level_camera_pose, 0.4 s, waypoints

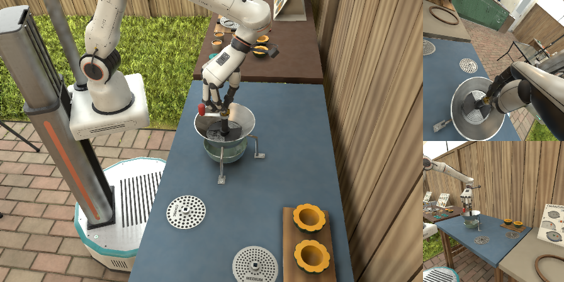R -1 692 865, -1 100 0, -87 -1 -49, 0, tips 17 57 175, 33 70 176, 11 82 178, -15 61 79, -31 59 72. Base. Camera 923, -4 70 71, 100 6 0
R500673466499600500413499451000t500500500i500500500m500500500r500500500l500500500 B500500500

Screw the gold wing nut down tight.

R500673466499600500406500466000t514524490i497491496m497480490l501500500
